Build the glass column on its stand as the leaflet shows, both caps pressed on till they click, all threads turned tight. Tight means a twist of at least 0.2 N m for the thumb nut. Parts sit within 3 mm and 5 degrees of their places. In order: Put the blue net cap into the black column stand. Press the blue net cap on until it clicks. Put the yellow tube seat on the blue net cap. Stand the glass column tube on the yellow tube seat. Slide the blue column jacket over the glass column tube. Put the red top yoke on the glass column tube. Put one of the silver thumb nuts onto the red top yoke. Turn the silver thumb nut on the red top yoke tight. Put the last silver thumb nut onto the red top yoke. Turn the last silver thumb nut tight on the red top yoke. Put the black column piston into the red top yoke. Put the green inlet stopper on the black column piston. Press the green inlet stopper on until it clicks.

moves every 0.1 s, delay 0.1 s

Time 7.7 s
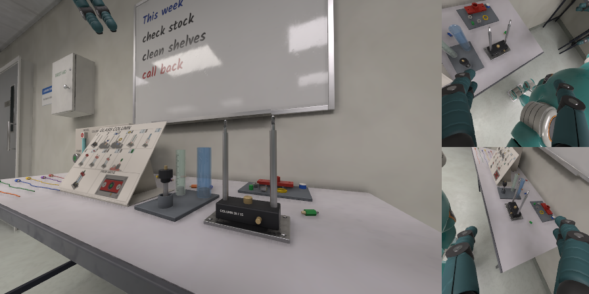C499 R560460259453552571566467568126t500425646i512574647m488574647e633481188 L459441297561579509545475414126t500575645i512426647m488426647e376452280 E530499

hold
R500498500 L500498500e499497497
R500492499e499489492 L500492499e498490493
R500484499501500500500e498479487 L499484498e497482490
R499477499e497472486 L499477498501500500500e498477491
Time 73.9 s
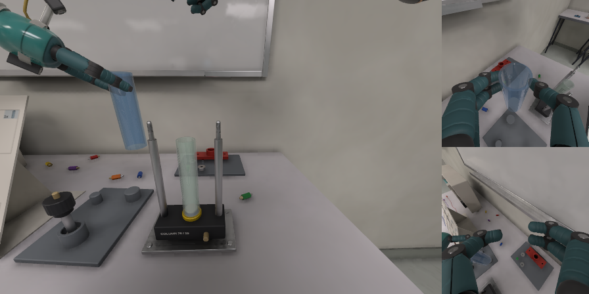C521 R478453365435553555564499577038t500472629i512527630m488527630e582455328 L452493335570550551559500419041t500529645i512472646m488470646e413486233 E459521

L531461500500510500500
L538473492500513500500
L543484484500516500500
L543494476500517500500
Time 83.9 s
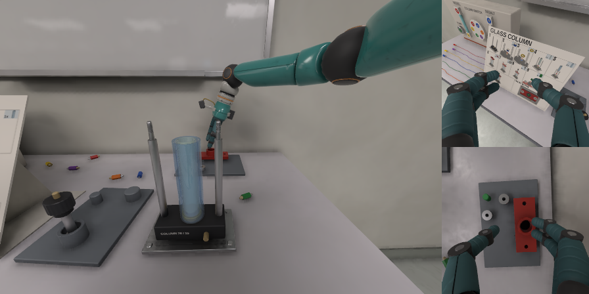C521 R492545386466594499499500600054t500464646i512535646m488535647e562486332 L368488271458553574587499550054t500536645i512465646m488465647e389483157 E459521

hold
hold
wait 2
R500508508
R500516515
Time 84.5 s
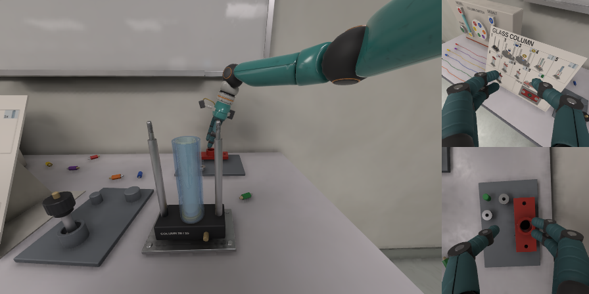C521 R492545387466594499499500600054t500464646i512535646m488535647e562486332 L368488270458553573586499550054t500536645i512465646m488465647e389483157 E459521

R500521513
R500520509
R500518504 L500499500
R500514501
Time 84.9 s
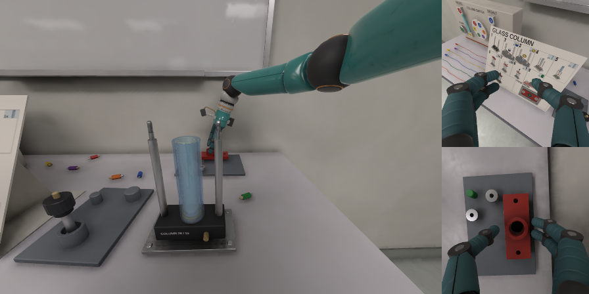C521 R492554392466594499499501600054t500464646i512535646m488535647e555489331 L368488271458553573586499550054t500536645i512465646m488465647e389483157 E459521

R501508501
R500503500
hold
R500500500
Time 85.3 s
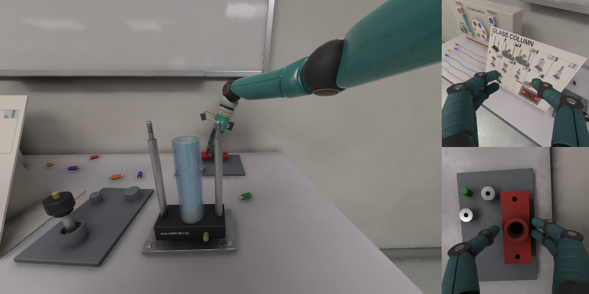C521 R492556392466594499499500600054t500464646i512535646m488535647e553491331 L368488271458553573586499550054t500536645i512465646m488465647e389483157 E459521

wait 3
Rt500505500i500495500m500495500
hold
Rt500505500i500495500m500495500
Rt500505500i500495500m500495500
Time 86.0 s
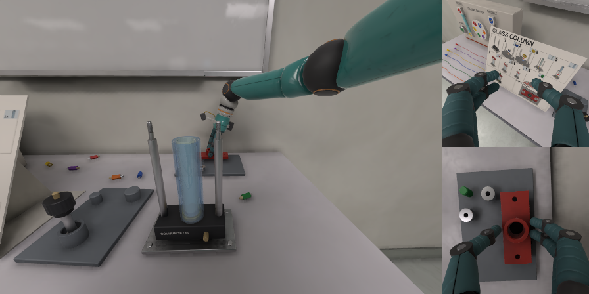C521 R492556392466594499499500600045t500468646i512531647m488531647e553491331 L368488271458553573586499550054t500536645i512465646m488465647e389483157 E459521

Rt500506500i500495500m500495500
Ri500495500m500495500
Rt500506500i500495500m500495500
Rt500500499i500495500m500495500
